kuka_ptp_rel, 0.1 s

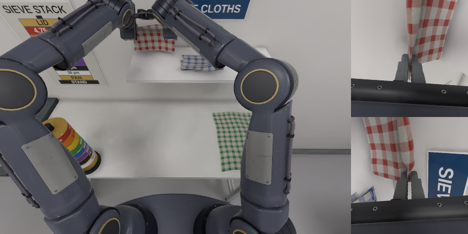R joints -28 47 14 48 -64 56 -43, 709 18 474, 83 -1 -55, 55 0 83, 6. L joints -10 31 13 63 -52 43 -58, 708 162 474, 83 0 -56, -56 0 -83, 5. Torso joints 542. Base. Head 0 52. Camera 50 1 748, 61 0 -79, 0 -100 0

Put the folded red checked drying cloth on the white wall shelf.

R: PTP_REL {A1 -0.14, A2 -1.42, A3 -0.71, A4 3.54, A5 -0.97, A6 -1.45, A7 2.68}
R: GRIP(7.0)
L: PTP_REL {A1 -0.21, A2 -1.24, A3 -0.83, A4 2.97, A5 -1.17, A6 -1.73, A7 2.09}
L: GRIP(6.9)
